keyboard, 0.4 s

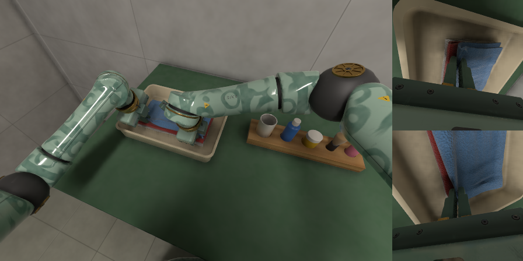R 0 479 361, 13 93 35, 33 -38 87, 5. L -183 480 430, 14 92 35, 33 -38 86, 6. Base. Head 0 52. Camera 1331, 0 79 62, 100 0 0

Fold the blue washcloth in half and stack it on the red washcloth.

R> f1 s1 z29 L> f1 s1 z28
